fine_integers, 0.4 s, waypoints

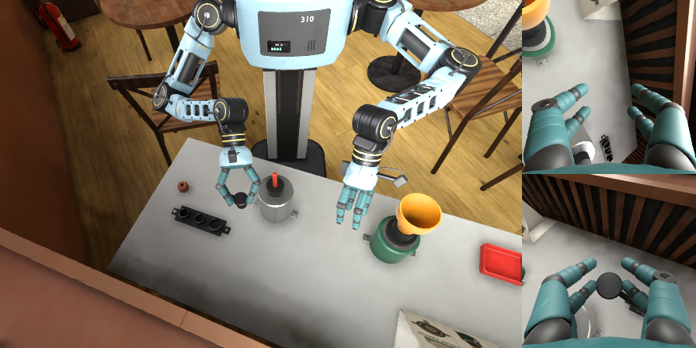R 569 -143 248, 79 8 -61, 10 -99 0, 32, tips 19 -24 131, 19 24 131, -19 26 131, -19 -25 131. L 622 130 272, 56 -11 -82, 70 -46 54, 55, tips 19 36 131, 19 -35 131, -19 -35 131, -19 36 131. Base. Camera 921 -40 960, -51 -6 -86, -3 100 -5
56894,-14263,24847,-27763,-1393,-13609,3155,1858,-2395,13063,1857,2380,13114,-1857,2591,13094,-1857,-2533,13113,62230,12990,27222,23091,13392,6319,5502,1880,3586,13113,1857,-3536,13117,-1857,-3513,13076,-1857,3568,13130,0,0,0

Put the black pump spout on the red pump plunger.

50989,-7362,27971,-27856,-1187,-13596,3180,1858,-2421,13022,1857,2410,13121,-1857,1553,12951,-1857,-1832,12953,62234,12965,27220,23088,13389,6322,5552,1876,3585,13117,1857,-3583,13155,-1857,-3559,13158,-1857,3564,13136,-5,4,4
